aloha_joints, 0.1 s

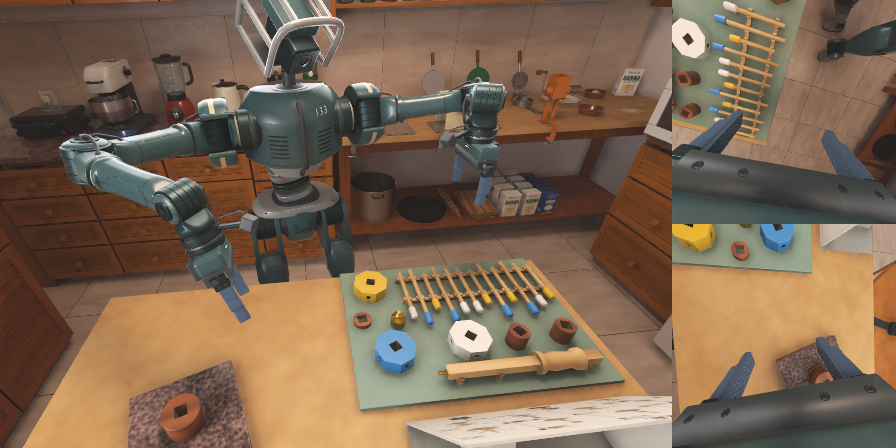R joints 104 53 -101 95 -80 66 -49, 545 -229 184, 27 27 -92, 96 -5 27, 86. L joints 109 67 -92 105 -78 103 -61, 420 337 243, 0 -1 -100, -98 18 -1, 110. Torso joints 437. Base. Camera 1029 -199 655, -79 25 -56, 32 95 -3
[1.910, 1.172, -1.606, 1.834, -1.366, 1.795, -1.063, 1.00, 1.815, 0.929, -1.771, 1.650, -1.392, 1.159, -0.864, 0.78, 0.437, 0.000, 0.000, 0.000]

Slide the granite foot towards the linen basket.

[1.910, 1.171, -1.606, 1.834, -1.366, 1.795, -1.063, 1.00, 1.734, 0.966, -1.758, 1.516, -1.356, 1.073, -0.817, 0.78, 0.437, 0.000, 0.000, 0.000]
